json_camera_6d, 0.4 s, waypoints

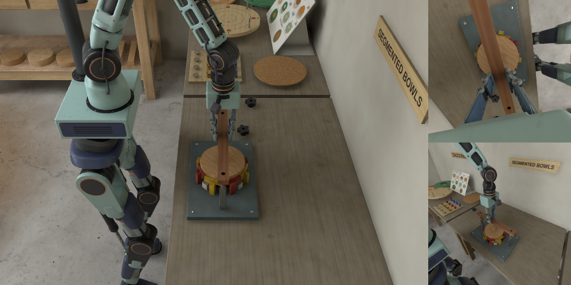R 27 -27 1272, 1 72 69, -100 0 1, 31. Base. Camera 1042, 0 -72 -69
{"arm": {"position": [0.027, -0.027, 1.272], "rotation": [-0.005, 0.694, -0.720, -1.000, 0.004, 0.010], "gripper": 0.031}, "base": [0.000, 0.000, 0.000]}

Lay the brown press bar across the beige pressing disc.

{"arm": {"position": [0.027, -0.022, 1.275], "rotation": [-0.004, 0.693, -0.721, -1.000, 0.004, 0.010], "gripper": 0.020}, "base": [0.000, 0.000, 0.000]}
